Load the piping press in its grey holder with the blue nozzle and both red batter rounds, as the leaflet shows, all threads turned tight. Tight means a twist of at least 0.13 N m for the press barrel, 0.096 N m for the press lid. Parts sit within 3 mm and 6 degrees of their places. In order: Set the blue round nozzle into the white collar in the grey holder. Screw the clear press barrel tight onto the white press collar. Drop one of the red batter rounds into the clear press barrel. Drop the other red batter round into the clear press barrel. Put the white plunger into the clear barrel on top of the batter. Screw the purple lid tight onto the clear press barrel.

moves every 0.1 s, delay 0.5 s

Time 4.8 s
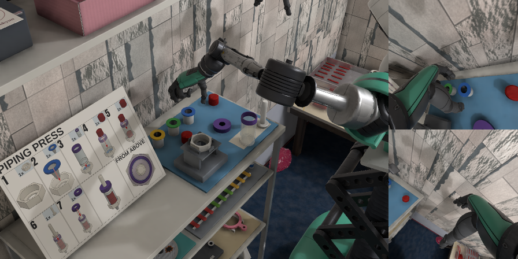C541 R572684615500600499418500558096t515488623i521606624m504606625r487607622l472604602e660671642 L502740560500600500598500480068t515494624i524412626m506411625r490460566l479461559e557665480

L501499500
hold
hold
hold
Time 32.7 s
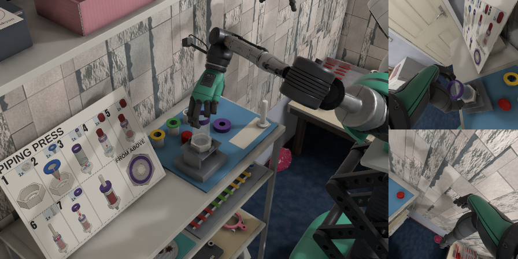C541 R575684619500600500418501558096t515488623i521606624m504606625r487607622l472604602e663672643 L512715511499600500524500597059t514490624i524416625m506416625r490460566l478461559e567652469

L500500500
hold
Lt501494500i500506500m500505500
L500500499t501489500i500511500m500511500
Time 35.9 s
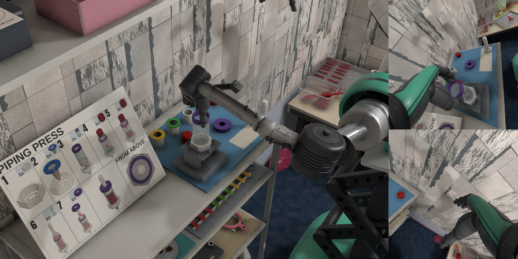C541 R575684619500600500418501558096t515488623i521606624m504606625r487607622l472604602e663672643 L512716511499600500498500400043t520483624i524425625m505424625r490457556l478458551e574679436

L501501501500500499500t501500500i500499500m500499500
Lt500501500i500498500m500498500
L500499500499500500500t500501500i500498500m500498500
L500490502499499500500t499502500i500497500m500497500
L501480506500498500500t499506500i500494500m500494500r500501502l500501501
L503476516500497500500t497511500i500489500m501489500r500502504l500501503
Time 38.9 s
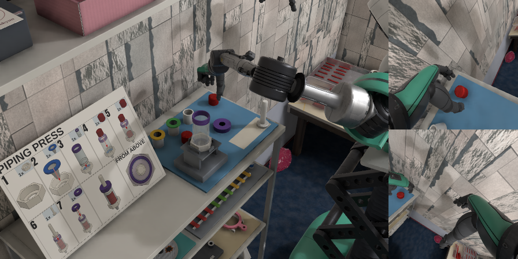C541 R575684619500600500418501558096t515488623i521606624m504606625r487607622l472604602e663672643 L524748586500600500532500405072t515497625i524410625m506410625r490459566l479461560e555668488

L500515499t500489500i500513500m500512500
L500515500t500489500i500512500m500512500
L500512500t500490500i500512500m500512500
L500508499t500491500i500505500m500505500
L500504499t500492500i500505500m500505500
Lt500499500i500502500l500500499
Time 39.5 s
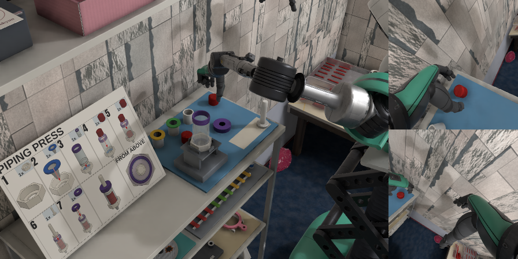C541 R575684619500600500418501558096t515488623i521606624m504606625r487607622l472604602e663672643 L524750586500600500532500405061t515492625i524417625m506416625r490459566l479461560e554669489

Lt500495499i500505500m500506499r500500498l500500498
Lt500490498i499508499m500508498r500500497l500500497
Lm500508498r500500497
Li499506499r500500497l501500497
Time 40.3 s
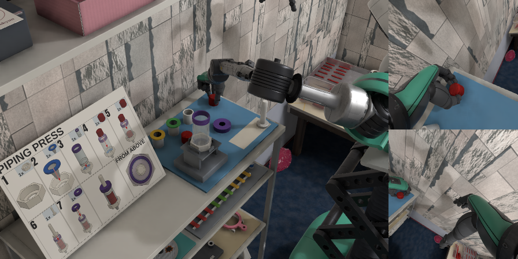C541 R575684619500600500418501558096t515488623i521606624m504606625r487607622l472604602e663672643 L524755586500600500532500405025t515474624i523435625m506434625r490459563l479460557e554671489

L498469483500490500500m500502500r500499501l500500501e505488477
L496462474500486500500r500500502l500501502e508485469
L495459467500484500500t500498500r500501503l500501502e512482466
L495460464499483499500l500501502e514483466
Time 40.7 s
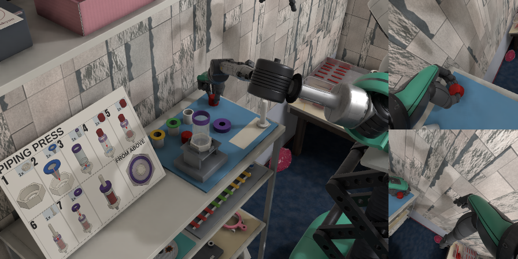C541 R575684619500600500418501558096t515488623i521606624m504606625r487607622l472604602e663672643 L524755586500600500533500405023t515474624i523436625m506436625r490459560l479460555e554670489

L495461463499483499500r500500502
L494462461499483500500l500500502
L494464459499483500500r500500502
L494465458499483499500i500501500
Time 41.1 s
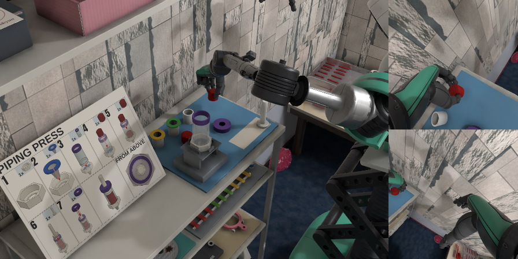C541 R575684619500600499418501558096t515488623i521606624m504606625r487607622l472604602e663672643 L522741577500600501548501412025t515476624i523436625m506436625r490459561l479460555e558664477

L494468457499483499500
L493469455499483499500
L493472454499484499500
L493474453499484500500
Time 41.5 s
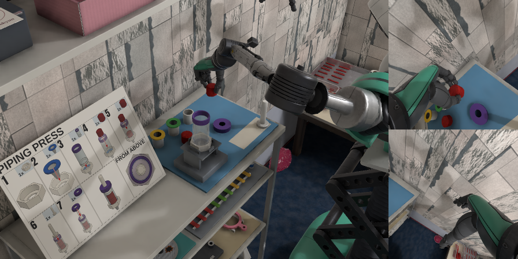C541 R575684619500600499418501558096t515488623i521606624m504606625r487607622l472604602e663672643 L520725561499600501568501427026t514477625i523437625m506436625r490459563l478461558e565659462

L492479451499483500500
L492484450498483499500
L493493453498485499500
L494500459499487499500
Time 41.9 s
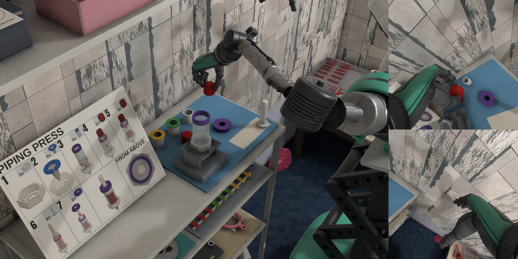C541 R575684619500600499418501558096t515488623i521606624m504606625r487607622l472604602e663672643 L517711543500600501584501446026t514477625i524436626m506436625r490460565l478460558e572662448

L495505470499490499500
L497507481498494499500
L499505491498497500500
hold
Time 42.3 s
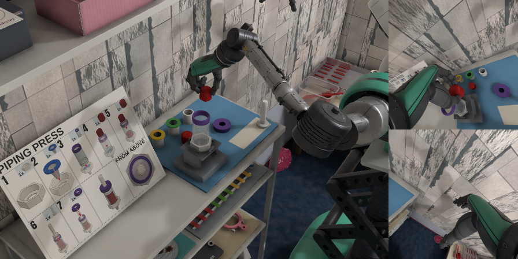C541 R575684619500600499418501558096t515488623i521606624m504606625r487607622l472604602e663672643 L514703522500600501595501468026t514477625i524436626m506436625r490460565l478460558e576671437

hold
hold
hold
hold
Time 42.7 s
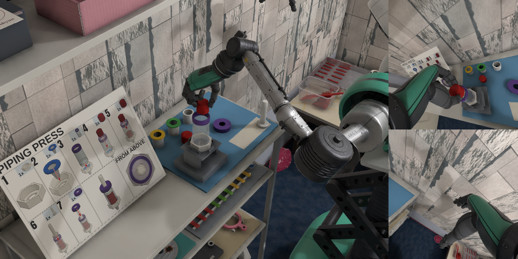C541 R575684619500600499418501558096t515488623i521606624m504606625r487607622l472604602e663672643 L512705511500600501598500480026t514477625i524436626m506436625r490460565l478460558e577680433

hold
L498503500
L496507500
L497510500
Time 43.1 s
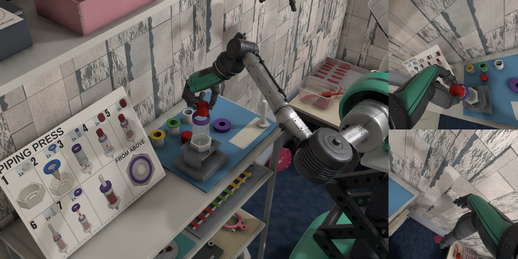C541 R575684619500600500418501558096t515488623i521606624m504606625r487607622l472604602e663672643 L512705511500600500598500480026t514477625i524436626m506436625r490460565l478460558e577680433

L499511500
L500510500
L501507500
L501504500
hold
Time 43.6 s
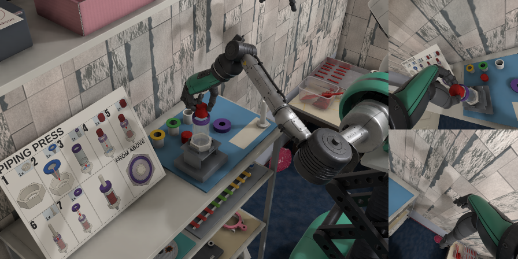C541 R575684619500600500418501558096t515488623i521606624m504606625r487607622l472604602e663672643 L511708511500600500598500480026t514477625i524436626m506436625r490460565l478460558e576681433

hold
hold
Lt501498500i500501500m499500500l501500501
L500500500500499500500t501505500i501492501m500491501r500500501
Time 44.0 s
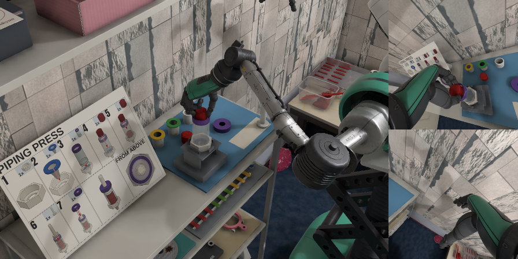C541 R575684619500600500418501558096t515488623i521606624m504606625r487607622l472604602e663672643 L511711511500600500598500480026t514477625i524436626m506436625r490460565l478460558e576684433

Lt500515500i501481501m500480501
L500499500500499500500t500518500i501477500m500478500
L498493503500498499500i499481499m500481499
L496485508500496500500t500507499m500491499
L494488517500494500500
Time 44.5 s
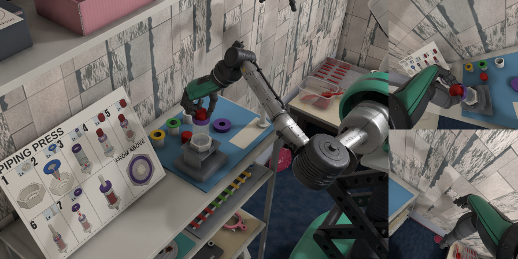C541 R575684619500600500418501558096t515488623i521606624m504606625r487607622l472604602e663672643 L511711511500600500598500481030t515479625i524435626m506433626r490460565l479461559e576683433

L491498527500493500500i500499500
L489515533500492500500m500501500
L488530533500490500500
L488541529501489501500
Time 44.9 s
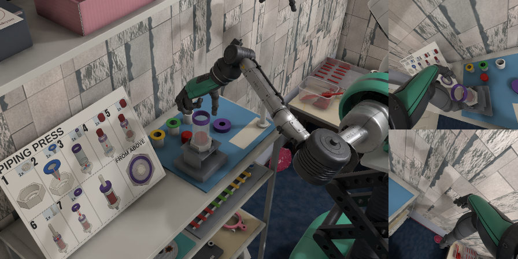C541 R575684619500600500418501558096t515488623i521606624m504606625r487607622l472604602e663672643 L510708512500600500599500484071t515496625i524410626m506409625r490460566l479460559e576676435

L490546524501489501500
L493549518501489501500
L494548515501489501500
L496545511500490500500
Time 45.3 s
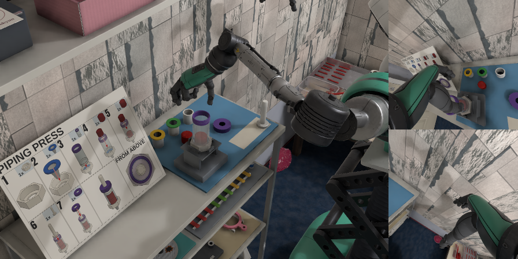C541 R575684619500600500418501558096t515488623i521606624m504606625r487607622l472604602e663672643 L506714525501600499600499496072t515497624i524409626m506410625r490460566l479460559e572660449

L497539508500491500500
L498528505500494501500e489513513
L499518503500496501500e491515503
L499509500e495510499
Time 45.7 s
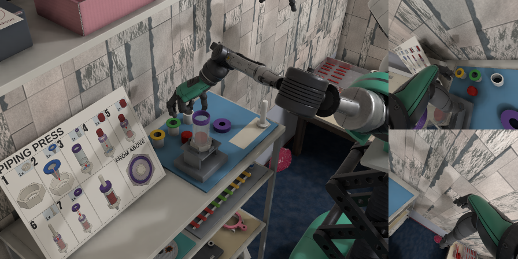C541 R575684619500600500418501558096t515488623i521606624m504606625r487607622l472604602e663672643 L502734534500600500599500512072t515497624i524409626m506410625r490460566l479460559e565658464

hold
hold
hold
hold
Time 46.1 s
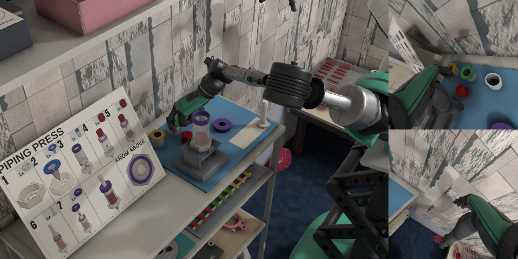C541 R575684619500600500418501558096t515488623i521606624m504606625r487607622l472604602e663672643 L501747537500600499598500521072t515497624i524409626m506410625r490460566l479460559e560663471

hold
L500504500t500494500i500504500m500506500
L500510500t500488500i500509500m500511500
L500514500t500488500i500510500m500512500
L500514500t500489500i500510500m500512500
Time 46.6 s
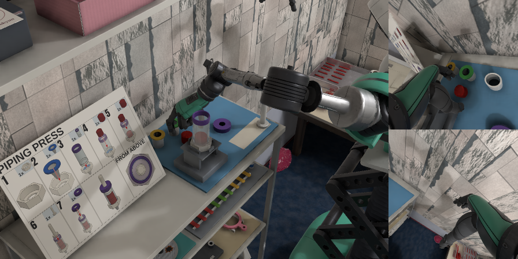C541 R575684619500600500418501558096t515488623i521606624m504606625r487607622l472604602e663672643 L501747537500600500598500522072t515497624i524409626m506410625r490460566l479460559e559664471

L500511500t500490500i500511500m500512500
L501508500t500491500i500511500m500505500
L500504500t500498500i500507500m500504500
Lt500497500i500504500
Li500503499m500503499
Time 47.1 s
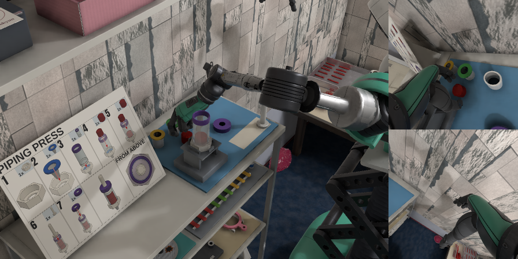C541 R575684619500600500418501558096t515488623i521606624m504606625r487607622l472604602e663672643 L501752537500600499598500522050t515485624i524419626m506421626r490460566l479460559e558665472

Lt501493499i500505499m500505499r500500498l500500499
Lt501490497i499507498m500507498r500500497l500500497
Lt501492498i499505499m500505499
Lt500496499r500500497l500500498
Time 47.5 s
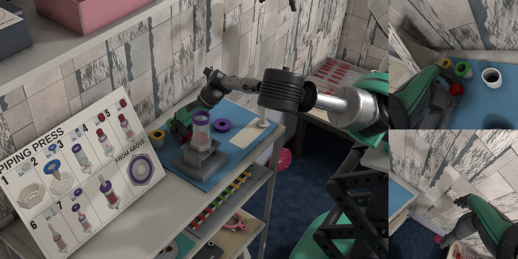C541 R575684619500600500418501558096t515488623i521606624m504606625r487607622l472604602e663672643 L501755537500600500598500522033t515478624i524430626m506430626r490460566l479460559e558666473

Lt500499500i500501500m500501500r499500497l500500498
Lt500500501
L501498500r500499499
L501490500t500499500m500501500r500499501
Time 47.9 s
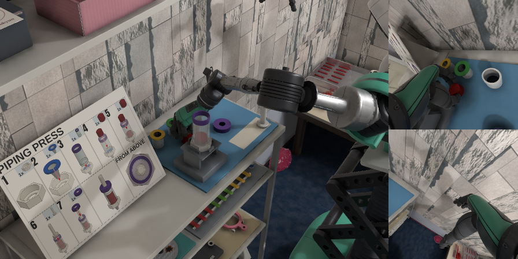C541 R575684619500600500418501558096t515488623i521606624m504606625r487607622l472604602e663672643 L501755537500600500598500522023t515472623i523434625m506434625r491460563l479460557e558666473

L500480500r500500502l500500501
L500467499501505500500r500500502l500500502
L501458498501511500500t500498500r500500502
L502451496500515500500i500501500r500500502l501500502
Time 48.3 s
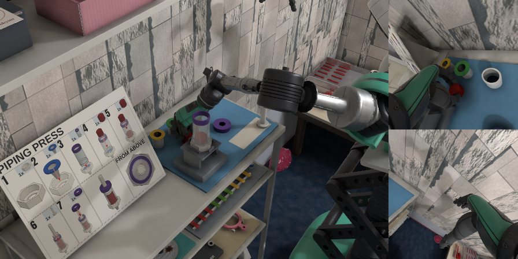C541 R575684619500600500418501558096t515488623i521606624m504606625r487607622l472604602e663672643 L501755537500600500598500522026t515475624i523434625m506434625r490460560l479460555e558666473

L503449495500516500500t500498500
L504450492500516500500
L505451488500516499500r500500501l500500501
L507453483499517499500
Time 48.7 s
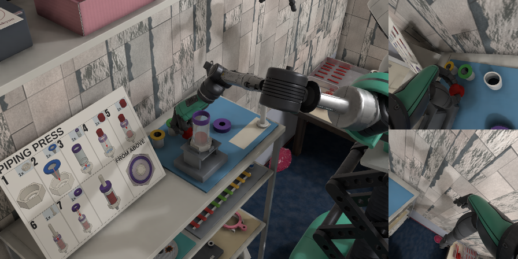C541 R575684619500600499418501558096t515488623i521606624m504606625r487607622l472604602e663672643 L501745536500600500599500517027t515476624i523434625m506434625r490459562l478460556e561663467

L509455479500517500500
L512461472500516500500
L515469466500516500500
L515483465499514500500
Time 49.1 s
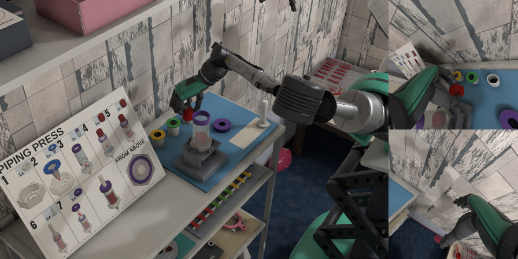C541 R575684619500600499418501558096t515488623i521606624m504606625r487607622l472604602e663672643 L502724534499600500600501494027t515476625i524434625m506434625r490459564l479460558e567662454

L513497468499512499500
L510505476499509499500
L506507485499506499500
L503505493
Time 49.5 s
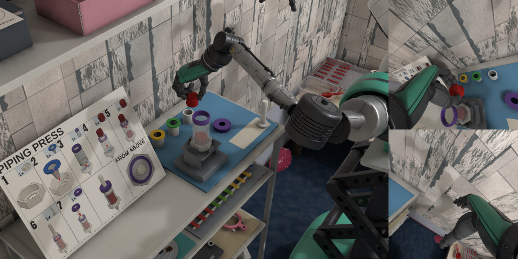C541 R575684619500600499418501558096t515488623i521606624m504606625r487607622l472604602e663672643 L507706523499600500596501470027t515476625i524434625m506434625r490459565l479461559e574671440

L501502498
hold
hold
hold
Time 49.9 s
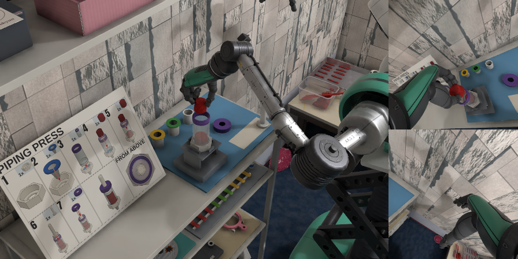C541 R575684619500600499418501558096t515488623i521606624m504606625r487607622l472604602e663672643 L512704512499600501589501455027t515476625i524434625m506434625r490459565l479461559e575689432

hold
hold
L499504501
L498508501
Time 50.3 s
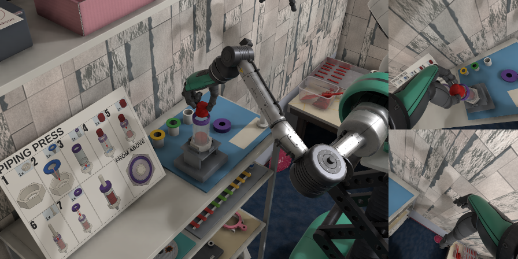C541 R575684619500600499418501558096t515488623i521606624m504606625r487607622l472604602e663672643 L512705511500600500589500454027t515476625i524434625m506434625r490459565l479461559e575690432

L498510501
L499510501
L500510500
L501508500
L501504500
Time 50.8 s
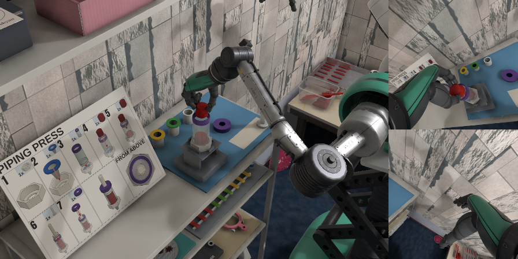C541 R575684619500600500418501558096t515488623i521606624m504606625r487607622l472604602e663672643 L512707511500600499589499455027t515476625i524434625m506434625r490459565l479461559e575690432

L500501500
hold
hold
hold
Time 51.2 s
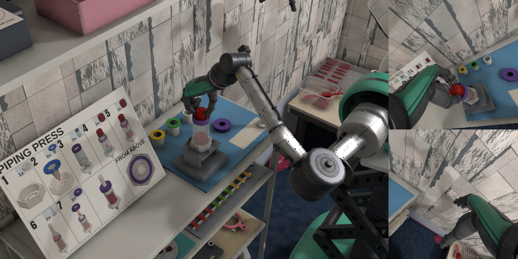C541 R575684619500600500418501558096t515488623i521606624m504606625r487607622l472604602e663672643 L512711511500600500589500454027t515476625i524434625m506434625r490459565l479461559e575694432

Lt500499499i500501500m500501500r500500501
L500500500501499500500t500502499i500497500m500497500l500500501
Lt500506500i500491500m500491500
L501499501500500500500t500506500i500489500m500489500
L506495505500504500500t500505500i500491500m500491500
L513492510500508500500
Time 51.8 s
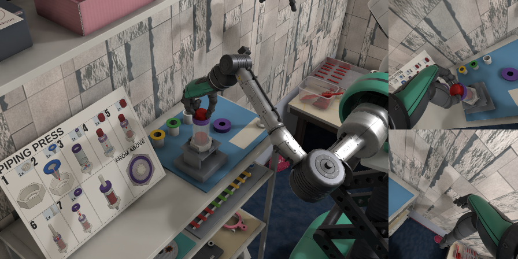C541 R575684619500600500418501558096t515488623i521606624m504606625r487607622l472604602e663672643 L512711511500600500589500454027t515476625i524434625m506434625r490459565l479461559e575694432

L524495519500512501500i500499500m500499500
L534501528500516501500
L539508532500518500500
L540512533500519499500
